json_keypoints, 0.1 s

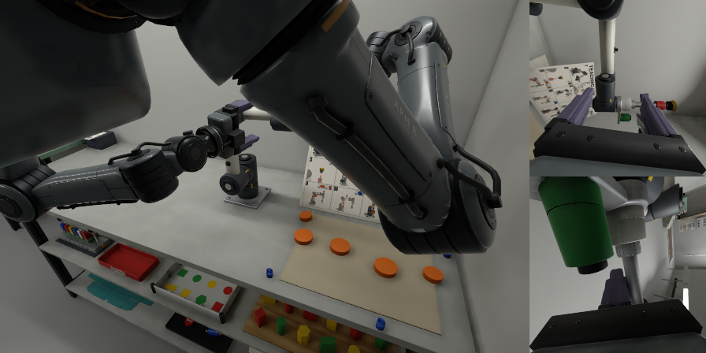R 564 -130 483, 49 86 -17, -87 50 0, 0. L 418 -42 376, 99 -14 3, -4 -8 100, 84. Base. Camera -113 -387 585, 74 44 -51, 49 -87 -5
{"right": {"points": [505.8, -232.7, 504.0, 573.1, -135.0, 483.1, 555.7, -125.1, 483.2]}, "left": {"points": [299.7, -25.1, 372.4, 416.5, -46.2, 427.3, 420.4, -37.9, 323.7]}, "base": [0.0, 0.0, 0.000]}

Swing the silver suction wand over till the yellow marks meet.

{"right": {"points": [480.9, -235.6, 506.0, 548.0, -137.7, 485.1, 530.6, -127.9, 485.2]}, "left": {"points": [299.6, -25.1, 372.5, 416.4, -46.2, 427.4, 420.4, -37.8, 323.8]}, "base": [0.2, 0.1, 0.000]}
